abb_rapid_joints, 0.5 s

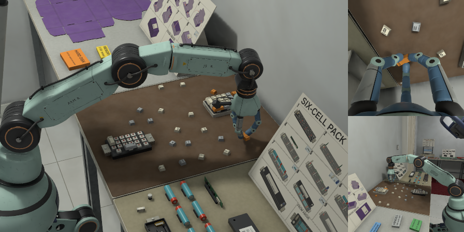R joints 16 42 44 3 81 -59, 625 -175 46, 1 -1 -100, 73 68 0, 14, tips 0 -15 146, 13 7 146, -13 8 147. Torso joints 86. Base. Camera -119 -1418 1199, 30 74 -61, 93 -37 1
MoveAbsJ [16.2,42.1,44.5,3.3,80.6,-59.4], vmax, fine, tool0;
g_MoveTo 14.4;
Set_thumb [0.0,-15.3,146.5];
Set_index [12.6,7.2,146.3];
Set_middle [-13.5,8.4,146.6];
Set_torso [85.9];
Set_base [0.0,0.0,0.0];

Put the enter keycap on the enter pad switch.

MoveAbsJ [16.8,19.4,83.3,3.5,64.8,-83.4], vmax, fine, tool0;
g_MoveTo 0.0;
Set_thumb [0.0,-11.2,144.7];
Set_index [9.1,5.2,144.5];
Set_middle [-8.5,3.3,143.6];
Set_base [-0.2,0.0,0.0];
